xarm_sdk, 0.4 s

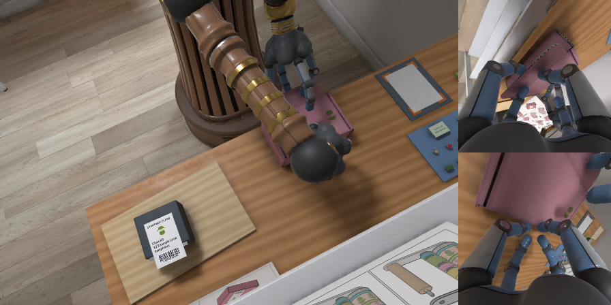R 683 22 877, -23 44 -87, 27 89 38, 24, tips 0 -22 179, 21 0 178, 0 22 179, -22 0 179. L 507 34 885, 62 -4 -78, 6 100 -1, 37, tips 0 23 175, 37 1 177, -2 -34 180, -85 0 179. Base. Camera 837 -270 1601, -33 8 -94, 42 91 -7
right.set_servo_cartesian([682.6, 22.3, 877.1, 156.6, -18.7, 170.9])
right.set_gripper_position(104)
right.move_thumb(0.0, -21.8, 178.8)
right.move_index(21.2, 0.4, 178.3)
right.move_middle(0.0, 21.8, 178.7)
right.move_ring(-21.7, 0.1, 178.7)
left.set_servo_cartesian([507.4, 33.6, 884.6, -179.3, 38.4, 177.0])
left.set_gripper_position(160)
left.move_thumb(0.0, 22.8, 175.4)
left.move_index(36.5, 0.6, 177.4)
left.move_middle(-2.2, -33.7, 179.8)
left.move_ring(-84.9, -0.4, 178.8)
base.move(0.0, 0.0, 0.0)

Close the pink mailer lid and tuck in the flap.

right.set_servo_cartesian([681.6, 22.1, 874.1, 156.6, -18.8, 170.8])
right.set_gripper_position(105)
right.move_thumb(0.0, -22.3, 178.8)
right.move_index(22.2, -0.1, 179.1)
right.move_middle(0.1, 22.2, 178.9)
right.move_ring(-22.0, 0.1, 178.9)
left.set_servo_cartesian([493.8, 30.4, 888.5, -180.1, 38.6, 179.4])
left.set_gripper_position(150)
left.move_thumb(0.0, 23.0, 175.5)
left.move_index(46.3, -1.3, 179.3)
left.move_middle(0.9, -25.8, 177.7)
left.move_ring(-85.2, -0.4, 178.8)
base.move(0.1, 0.0, 0.0)
